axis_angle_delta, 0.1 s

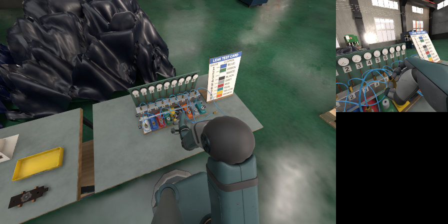R 114 560 972, -40 70 -59, 78 60 19, 3, tips 18 34 107, 19 58 106, 6 45 63. Base. Head 70 60. Camera -38 236 1643, 17 47 -87, 94 -34 0

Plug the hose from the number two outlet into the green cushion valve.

position: -1.1 1.6 -0.7; rotation: 0.44 0.88 -0.18 9.7; gripper: 0.0; thumb: 0.1 0.9 -0.4; index: 0.2 -0.8 -0.5; middle: 0.0 -0.1 0.0
base: 0.0 0.0 0.0
